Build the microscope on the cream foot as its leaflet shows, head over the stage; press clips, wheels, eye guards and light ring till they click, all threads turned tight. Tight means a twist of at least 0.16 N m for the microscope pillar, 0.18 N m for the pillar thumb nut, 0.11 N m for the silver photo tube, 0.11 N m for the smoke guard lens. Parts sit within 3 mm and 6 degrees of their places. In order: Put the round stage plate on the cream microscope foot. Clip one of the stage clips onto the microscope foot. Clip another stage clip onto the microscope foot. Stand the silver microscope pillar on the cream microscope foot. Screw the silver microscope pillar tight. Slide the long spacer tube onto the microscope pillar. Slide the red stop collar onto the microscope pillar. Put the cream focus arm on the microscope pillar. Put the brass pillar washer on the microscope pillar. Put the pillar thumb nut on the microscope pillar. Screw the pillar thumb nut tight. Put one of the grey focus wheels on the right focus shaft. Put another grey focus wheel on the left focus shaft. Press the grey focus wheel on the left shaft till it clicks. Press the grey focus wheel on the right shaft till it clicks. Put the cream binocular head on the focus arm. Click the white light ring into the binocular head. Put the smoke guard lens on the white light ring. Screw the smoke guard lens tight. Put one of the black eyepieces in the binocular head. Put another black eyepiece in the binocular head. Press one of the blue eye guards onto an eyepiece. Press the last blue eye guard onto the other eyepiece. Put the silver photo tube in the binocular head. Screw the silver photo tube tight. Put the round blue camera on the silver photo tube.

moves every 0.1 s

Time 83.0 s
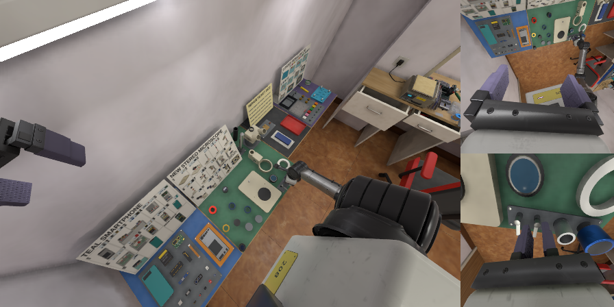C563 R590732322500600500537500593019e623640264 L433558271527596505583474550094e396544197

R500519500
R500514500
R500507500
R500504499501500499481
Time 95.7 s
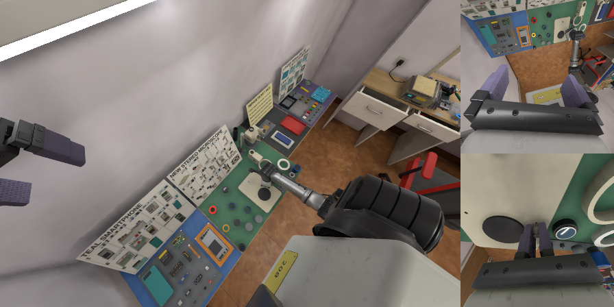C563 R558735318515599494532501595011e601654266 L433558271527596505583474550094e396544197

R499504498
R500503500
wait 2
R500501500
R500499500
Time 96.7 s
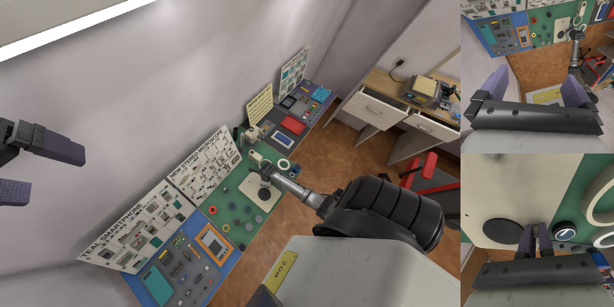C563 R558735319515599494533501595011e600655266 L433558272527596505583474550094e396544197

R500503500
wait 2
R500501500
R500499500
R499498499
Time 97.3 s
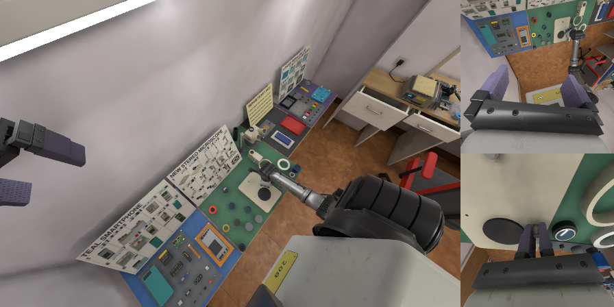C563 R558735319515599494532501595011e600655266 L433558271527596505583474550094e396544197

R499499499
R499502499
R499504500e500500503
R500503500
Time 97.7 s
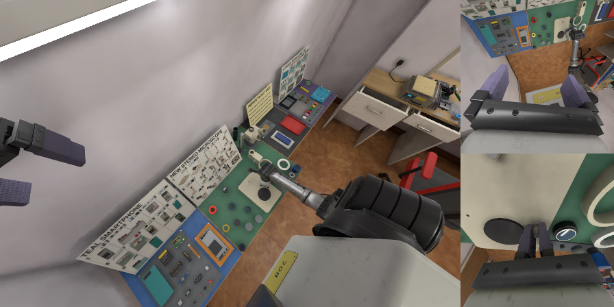C563 R557735318515599494533501595011e600655267 L433558271527596505583474550094e396544197

R500503500
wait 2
R500501500
R500499500
R502498499
R504499499
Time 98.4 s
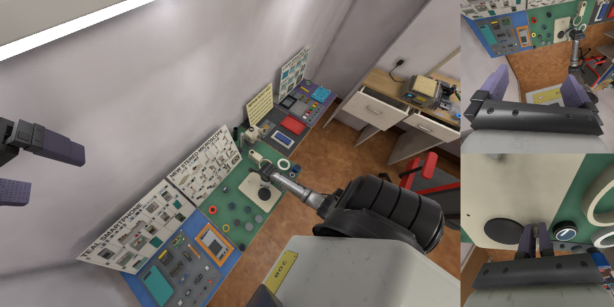C563 R558735318515599494533501595011e601654267 L433558272527596505583474550094e396544197

R504502499
R502504499
R500504499
hold
hold
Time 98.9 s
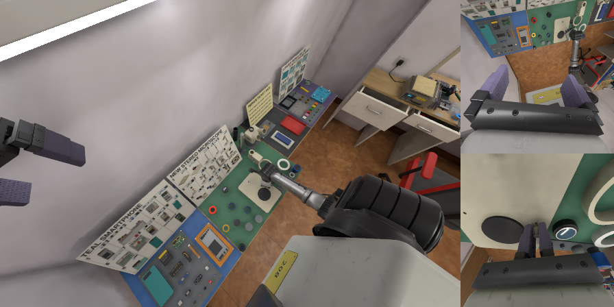C563 R559735318515599494532501595011e601654266 L433558272527596505583474550094e396544197

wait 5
R500502500
R500501500
R500499500500503500500
R499498500500505500500e494503492
R499498500501508500500e488506485
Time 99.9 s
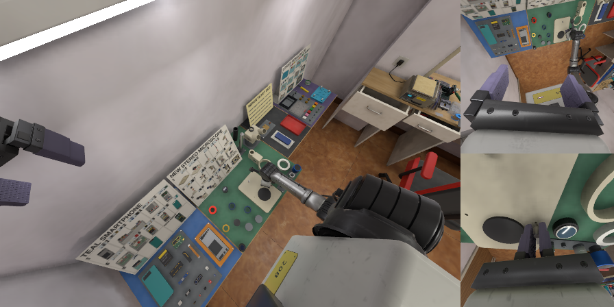C563 R558734318515599493537501593011e600655265 L433558272527596505583474550094e396543197

R498499499501510500500e483507482
R499500499501511500500e480508482
R499500500500511500500e478508483
R499500500500511500500e479507485
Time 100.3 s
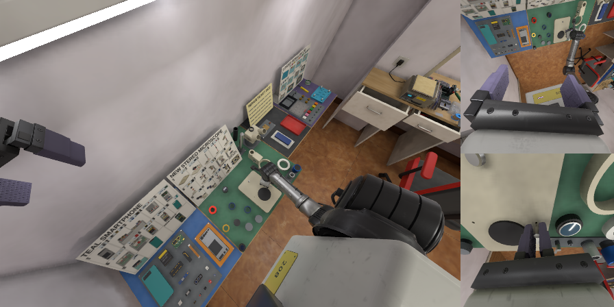C563 R558734318513599492551501586011e593658258 L433558271527596505583474550094e396544197

R499500500501510500500
R499500500501507500500e488503493
R500500500500505500500
hold
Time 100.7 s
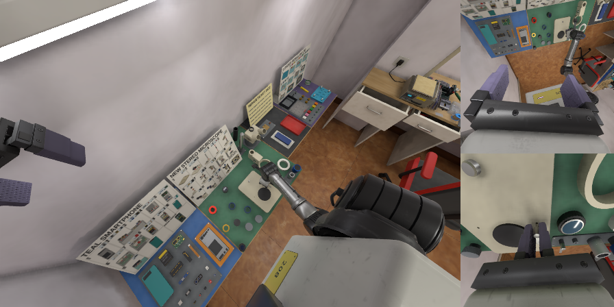C563 R558735318512599491560500580011e587659254 L433558271527596505583474550094e396544197

hold
hold
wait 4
R500501500
hold
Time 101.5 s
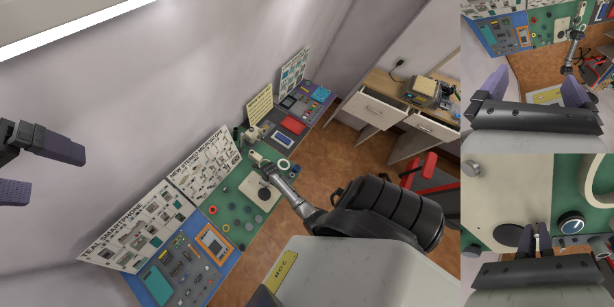C563 R558735318512599491559500580011e587659254 L433558271527596505583474550094e396544197

R500502500
R500503500
R500503500500500499500
R499502500
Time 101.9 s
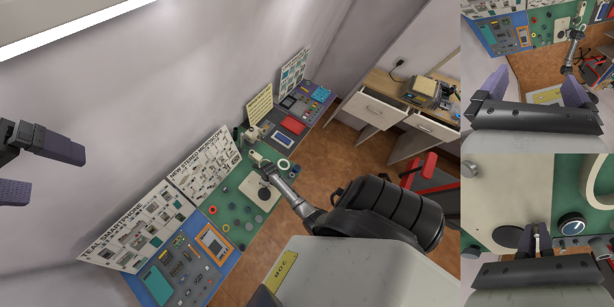C563 R558736318512599491559500580011e587660255 L433558272527596505583474550094e396544197

hold
hold
R500503500
R500506500
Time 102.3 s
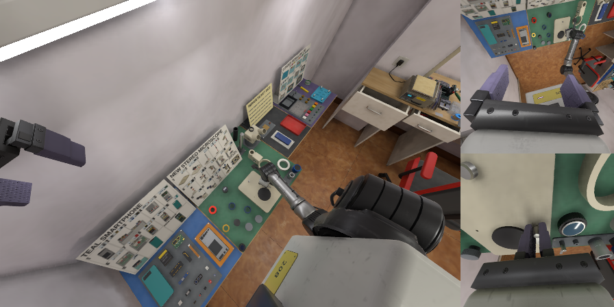C563 R558736318513599491559500580011e586660255 L433558271527596505583474550094e396544197

R500508500
R500508500
R500508500
R499509500
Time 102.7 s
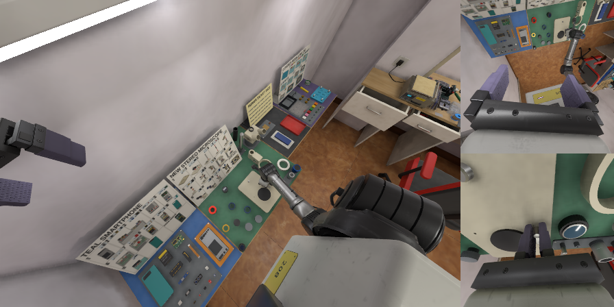C563 R558738318513599490560500580011e585660255 L433559272527596505583474550094e396544197

hold
hold
R500507500
R500505500
R500503500
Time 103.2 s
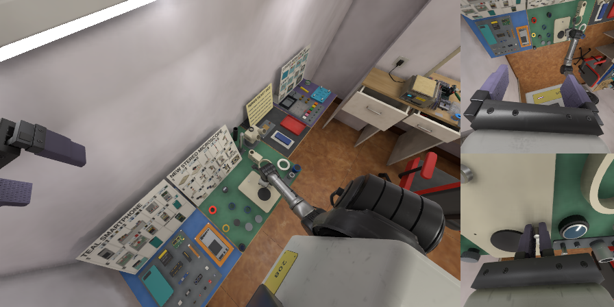C563 R558738318513599490560500580011e585660255 L433559271527596505583474550094e396544197

R500500500
R500498500
R500497500
hold
R500499500
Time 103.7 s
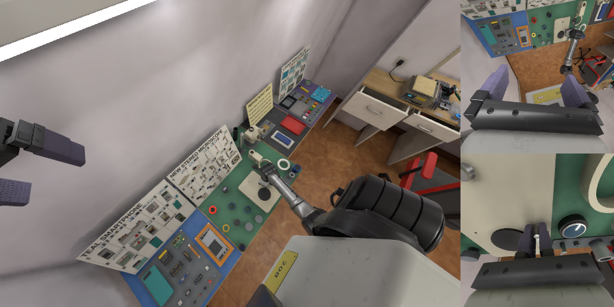C563 R558737318513599491560500580011e586660255 L433558271527596505583474550094e396544197

hold
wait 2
R500499500
R500498500
hold
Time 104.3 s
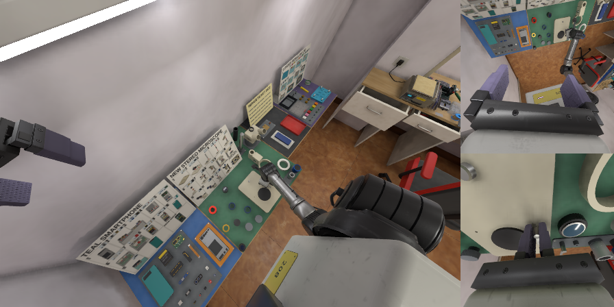C563 R558737318513599491559500580011e586660255 L433558272527596505583474550094e396544197

hold
hold
R500502500
R500504500
R500506500
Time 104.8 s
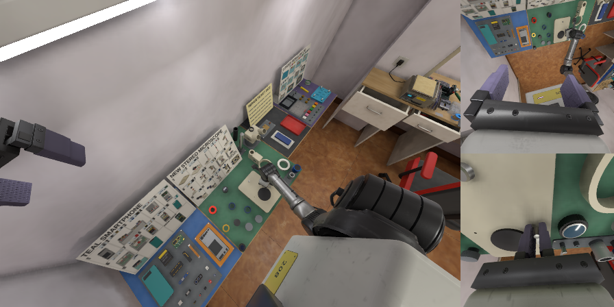C563 R558738318513599491560500580011e586660255 L433558272527596505583474550094e396544197

R500507500
R500507500
R500508500
R500508500
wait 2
R500507500
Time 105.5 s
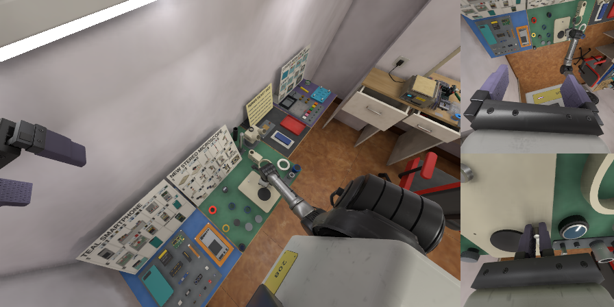C563 R558738318513599490560500580011e585660255 L433559271527596505583474550094e396544197

R500505500
R500503500
R500500500
R500498500
R499497500
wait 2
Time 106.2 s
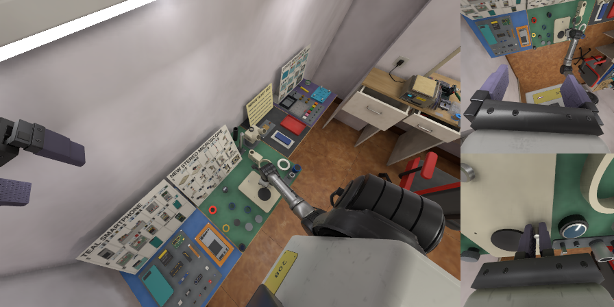C563 R558737318513599491560500580011e585660255 L433558271527596505583474550094e396543197

R500500500
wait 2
R500499500
hold
R500498500
